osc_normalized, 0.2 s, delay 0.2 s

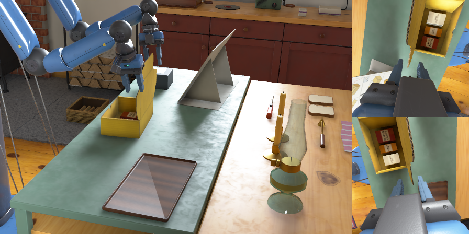R 576 -144 219, 14 26 -96, 99 -3 14, 40. L 578 161 221, 15 -26 -95, -99 -3 -15, 40. Base. Camera 981 -1729 819, -14 91 -40, 99 17 3

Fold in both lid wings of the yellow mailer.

[-0.005, 0.015, -0.050, -0.010, 0.024, 0.000, 1.00, -0.004, -0.009, -0.056, -0.001, 0.034, -0.011, 1.00, 0.000, 0.000, 0.000]
